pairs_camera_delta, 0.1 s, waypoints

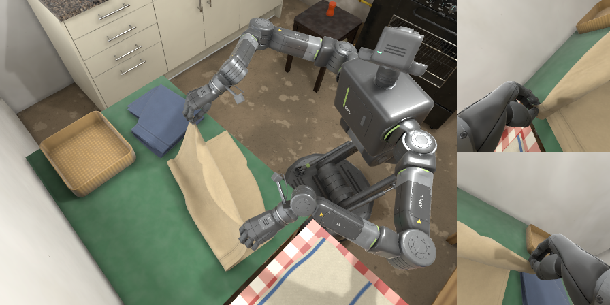R -116 -114 1094, -23 60 76, -89 19 -42, 0, tips 14 52 119, 19 57 125, 3 57 125, -12 52 122, -28 54 109. L 62 259 965, -22 60 77, 89 -21 42, 0, tips 16 -50 121, 25 -58 126, 4 -57 125, -12 -51 122, -27 -53 109. Base. Camera 1871, 0 -53 -85

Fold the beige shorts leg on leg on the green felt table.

R: position x=+0 y=+0 z=+0 rotation rx=+0.0 ry=+0.5 rz=-0.2 thumb thumb_x=+5 thumb_y=+21 thumb_z=-12 index index_x=+0 index_y=-17 index_z=-7 middle middle_x=+1 middle_y=-10 middle_z=-5 ring ring_x=+0 ring_y=+1 ring_z=+0 little little_x=+0 little_y=+0 little_z=+0 | L: position x=-1 y=+0 z=+0 rotation rx=+0.3 ry=+0.7 rz=+0.1 thumb thumb_x=+4 thumb_y=-23 thumb_z=-13 index index_x=-5 index_y=+21 index_z=-9 middle middle_x=+0 middle_y=+9 middle_z=-5 ring ring_x=+0 ring_y=-1 ring_z=+0 little little_x=+0 little_y=-1 little_z=+0 | base forward=-21 left=+14 turn_left=-1.3
